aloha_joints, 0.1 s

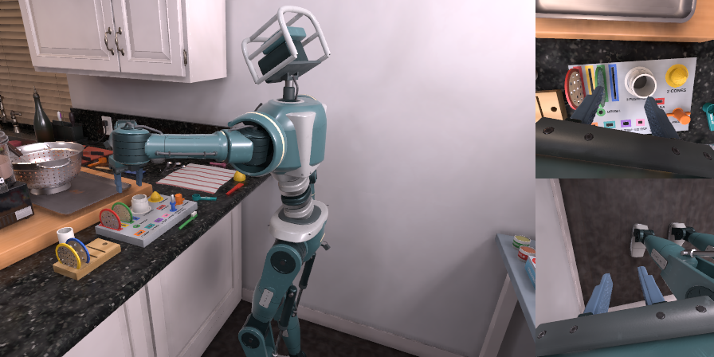R joints 2 26 -114 24 30 19 -113, 3 -335 478, -8 27 -96, -21 94 28, 40. L joints 99 50 -102 97 -90 75 32, 518 239 1056, 16 -6 -98, -27 -96 1, 64. Torso joints 485. Base. Camera -351 1055 1529, 36 -86 -37, -92 -40 2
[1.724, 0.869, -1.778, 1.690, -1.564, 1.315, 0.553, 0.59, 0.033, 0.462, -1.982, 0.425, 0.522, 0.339, -1.968, 0.37, 0.485, 0.000, 0.000, 0.000]

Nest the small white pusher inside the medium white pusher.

[1.746, 0.923, -1.799, 1.592, -1.511, 1.352, 0.374, 0.59, 0.034, 0.467, -1.979, 0.435, 0.522, 0.335, -1.973, 0.37, 0.485, 0.000, 0.000, 0.000]
